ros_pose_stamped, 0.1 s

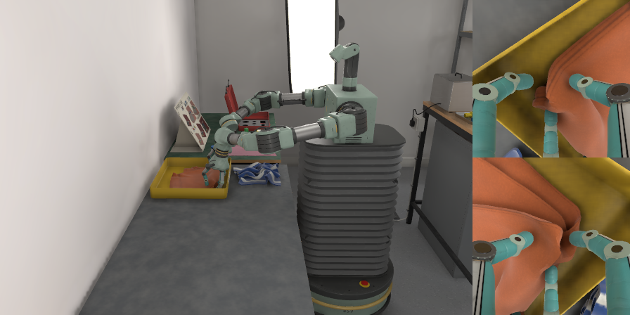R 634 -88 742, 25 0 -97, -97 1 -25, 53, tips 0 -34 147, 30 17 147, -30 17 147. L 634 120 741, 23 0 -97, 97 -1 23, 52, tips 0 34 147, 29 -17 146, -29 -17 147. Base. Camera 452 1816 1542, 4 -93 -37, -100 -4 -2
right_pose: {position: {x: 0.6335, y: -0.0876, z: 0.7420}, orientation: {x: -0.699, y: 0.704, z: -0.090, w: 0.088}}
right_gripper: {position: 0.0528}
right_thumb: {thumb_x: 0.0000, thumb_y: -0.0340, thumb_z: 0.1467}
right_index: {index_x: 0.0296, index_y: 0.0171, index_z: 0.1467}
right_middle: {middle_x: -0.0303, middle_y: 0.0174, middle_z: 0.1468}
left_pose: {position: {x: 0.6343, y: 0.1195, z: 0.7409}, orientation: {x: 0.706, y: 0.699, z: 0.084, w: 0.082}}
left_gripper: {position: 0.0520}
left_thumb: {thumb_x: 0.0000, thumb_y: 0.0340, thumb_z: 0.1467}
left_index: {index_x: 0.0294, index_y: -0.0169, index_z: 0.1461}
left_middle: {middle_x: -0.0292, middle_y: -0.0174, middle_z: 0.1469}
base: {forward: 0.0000, left: 0.0000, turn_left: 0.000}

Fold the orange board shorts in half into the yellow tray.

right_pose: {position: {x: 0.6335, y: -0.0889, z: 0.7426}, orientation: {x: -0.699, y: 0.704, z: -0.090, w: 0.088}}
right_gripper: {position: 0.0523}
right_thumb: {thumb_x: 0.0000, thumb_y: -0.0338, thumb_z: 0.1466}
right_index: {index_x: 0.0302, index_y: 0.0167, index_z: 0.1467}
right_middle: {middle_x: -0.0304, middle_y: 0.0175, middle_z: 0.1468}
left_pose: {position: {x: 0.6345, y: 0.1196, z: 0.7411}, orientation: {x: 0.706, y: 0.699, z: 0.084, w: 0.082}}
left_gripper: {position: 0.0518}
left_thumb: {thumb_x: 0.0000, thumb_y: 0.0343, thumb_z: 0.1467}
left_index: {index_x: 0.0294, index_y: -0.0167, index_z: 0.1462}
left_middle: {middle_x: -0.0292, middle_y: -0.0173, middle_z: 0.1470}
base: {forward: 0.0000, left: -0.0002, turn_left: -0.001}
